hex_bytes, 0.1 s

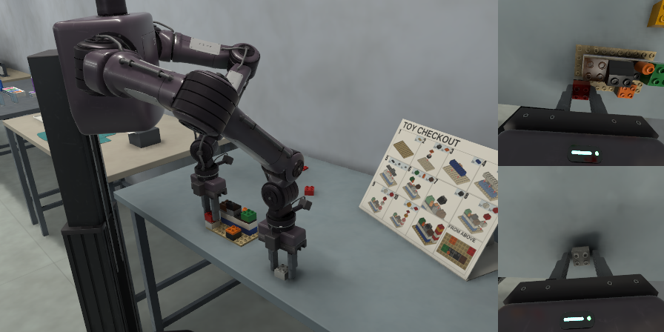R 40 639 910, 0 100 0, 74 0 -67, 44. L -153 609 1164, 0 100 0, 68 0 -74, 30. Base. Camera 658, -3 37 93, 100 7 0

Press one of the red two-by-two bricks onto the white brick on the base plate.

80080080080080080098B800800800800800800FF5800800800
